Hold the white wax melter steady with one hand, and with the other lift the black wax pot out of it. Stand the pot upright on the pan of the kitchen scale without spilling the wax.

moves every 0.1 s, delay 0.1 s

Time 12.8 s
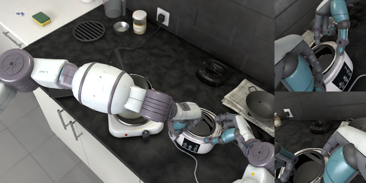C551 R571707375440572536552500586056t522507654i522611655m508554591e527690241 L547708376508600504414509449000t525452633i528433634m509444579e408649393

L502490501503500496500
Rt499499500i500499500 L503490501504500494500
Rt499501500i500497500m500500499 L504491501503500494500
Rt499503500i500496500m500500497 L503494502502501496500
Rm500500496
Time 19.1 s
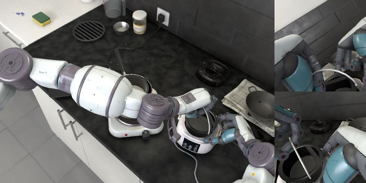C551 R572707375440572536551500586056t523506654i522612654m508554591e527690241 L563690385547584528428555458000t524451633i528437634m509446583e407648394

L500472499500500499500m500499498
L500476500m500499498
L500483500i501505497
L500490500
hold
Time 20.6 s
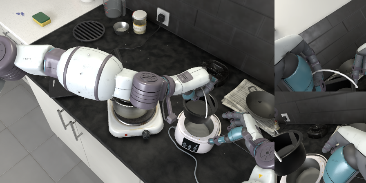C551 R575696371442572539557500582072t521495653i521621655m508554593e527684236 L557667388548583528429556458000t524450633i529437635m509444579e399636395

R509476473500513500500e497491466 L468466515500499501500e473495517
R507481479500510500500 L463469518
R504487486500507500500 L459474520500499500500
R501493493 L457480522500499500500
L455487522e460503522
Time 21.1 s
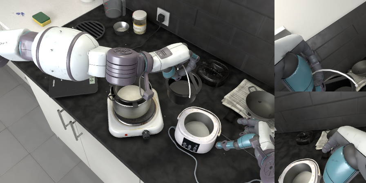C551 R579686359451572550571500570073t521495653i521621655m508554593e526680222 L539650397548582530430557457000t524450633i529437635m509444579e383631403

R500501500500500500500 L453492523499499501500e459514526
L451498525499498501500
L450500526
L450500524500499501500
L451500524500499501500
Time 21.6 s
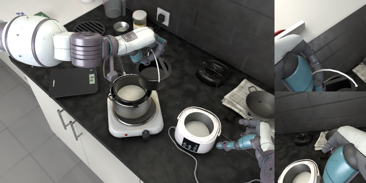C551 R580685359452572550572500569073t521495653i521621655m508554593e526680221 L517646408547583531431556455000t524450633i529437635m509444579e360635415

L451500524e456519516
L451501525499498501500e456522515
L451502526e454518511
R500500500 L451500525e452511506
L450500524500499501500e450509503
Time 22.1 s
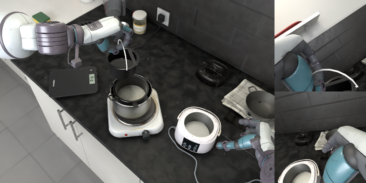C551 R579685359452572550572500569073t521495653i521621655m508554593e526680221 L488646422547583532432556453000t524450633i529437635m509444579e335644422

L451500523500498500500
L451502524
L452505524
L453508524499499501500
L455512523500498501500e455515494
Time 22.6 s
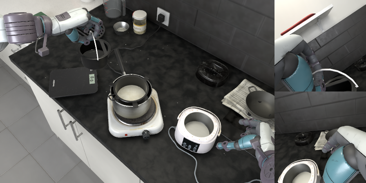C551 R580685359452572550572500569073t521495653i521621655m508554593e526680221 L462647435546582533433557452000t524450633i529437635m509444579e309651423

L457517521500498501500
L460523520
L464529518499499500500
L468535516499498500500
L472538514
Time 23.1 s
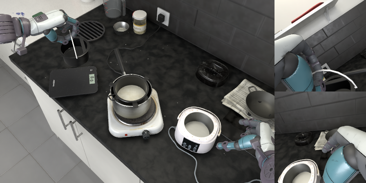C551 R580685359452572550572500569073t521495653i521621655m508554593e526680221 L440658446545583534434556450000t524450633i529437635m509444579e287662420

L476540512500499501500e471518490
L478541511500499501500e474517490
L481539509e479517491
L485538508499499500500e482515492
L491533505e488510494
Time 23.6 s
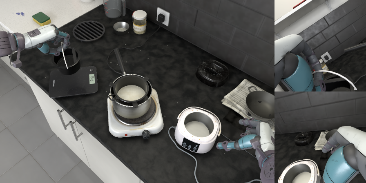C551 R579685359452572550572500569073t521495653i521621655m508554593e526680221 L427679452544583535435556449000t524450633i529437635m509444579e272672415

L496527502
L498520500
L499513500
L499507500
hold
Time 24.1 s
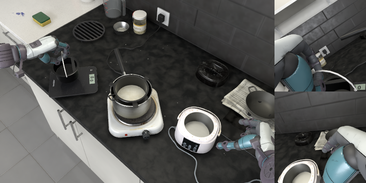C551 R580685359452572550572500569073t521495653i521621655m508554593e526680221 L424692454544583535435556448000t524450633i529437635m509444579e268677413

hold
hold
hold
hold
R500500499
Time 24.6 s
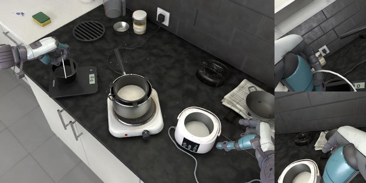C551 R580685359452572550572500569073t521495653i521621655m508554593e526680221 L424693454544583535435556448000t524450633i529437635m509444579e268677413

hold
L500499500
hold
hold
L500506500
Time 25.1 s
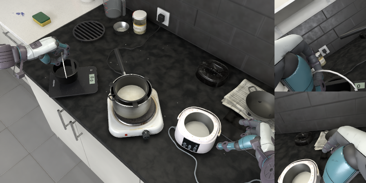C551 R580685358452572550572500569073t521495653i521621655m508554593e526680221 L424693454544583535435556448000t524450633i529437635m509444579e268677413

L500511500
L500514500
L500512500
L500510500
L500507500
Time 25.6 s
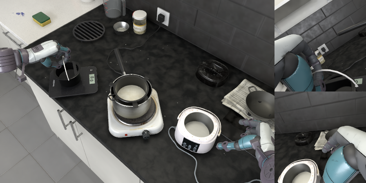C551 R580685359452572550572500569073t521495653i521621655m508554593e526680221 L424698454544583535435556448000t524450633i529437635m509444579e268678412

L500505499
L500505499
Lt500498499i499500500
L500502501m500501504
Lt501497498i500501499m500501506
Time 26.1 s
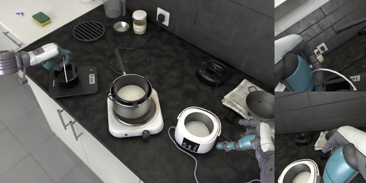C551 R580685358452572550572500569073t521495653i521621655m508554593e526680221 L424701454544583535435556448000t524450633i528437635m509444579e267679412

Lt501495498i501503498m500501504
Lt501494497i501504497m500499500
Li501505497m500499497
hold
Lt501501498i499498499m500501502
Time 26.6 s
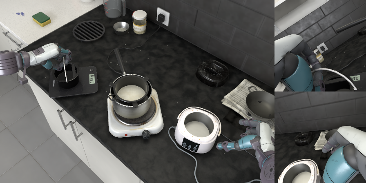C551 R580685358452572550572500569073t521495653i521621655m508554593e526680221 L424701454544583535435556448000t523450633i528436635m509445582e267679412

Lt501510500i499488500m500500507
Lt501515502i498485500m500499509
Lt500512501i498487501m500500508
Lm500501505
hold
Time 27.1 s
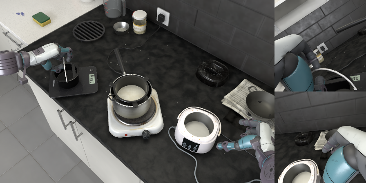C551 R580685358452572550572500569073t521495653i521621655m508554593e526680221 L424701454544583535435556448010t524463634i526421635m509445590e267679412

hold
hold
hold
L499498499
L496493496
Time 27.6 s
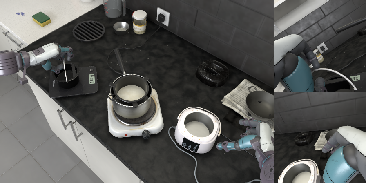C551 R580685358452572550572500569073t521495653i521621655m508554593e526680221 L424701454544583535435556448012t524465633i526419635m509446593e267679412

L493487494
L490482492
L489477491
L490472491
L491469492
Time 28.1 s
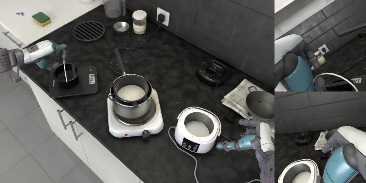C551 R580685358452572550572500569073t521495653i521621655m508554593e526680221 L420693451544583535435556448012t524465633i526419635m509446593e264678410

R500500500 L492467493e496491496
L493468495
L494474496
L496483497
L499492499
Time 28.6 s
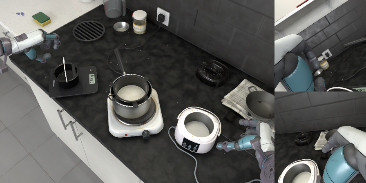C551 R579685358452572550572500569073t521495653i521621655m508554593e526680221 L416677447544583535435556448012t524465633i526419635m509446593e262675409

hold
hold
hold
hold
hold
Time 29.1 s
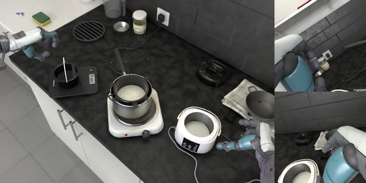C551 R580685358452572550572500569073t521495653i521621655m508554593e526680221 L416675447544583534435556448012t524465633i526419635m509446593e263675409

hold
hold
hold
hold
hold
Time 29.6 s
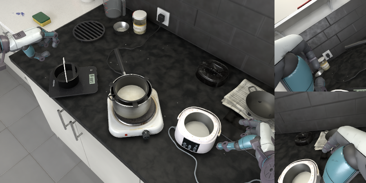C551 R579685358452572550572500569073t521495653i521621655m508554593e526680221 L416675447544583534435556448012t524465633i526419635m509446593e263675409

done
